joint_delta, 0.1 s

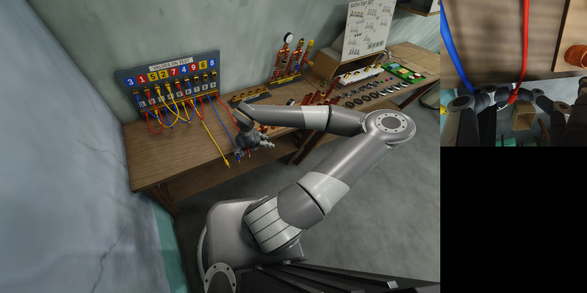R joints 68 70 88 133 -112 103 108, 432 -52 -14, -2 -19 -98, 24 -95 18, 13, tips 0 -19 158, 30 124 157, 0 17 161, -30 125 157. Torso joints 634. Base. Camera 11 148 691, 56 -6 -83, -11 -99 0

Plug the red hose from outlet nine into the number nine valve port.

R502495507499506503497487t500510493i500493506m500481489r500493506
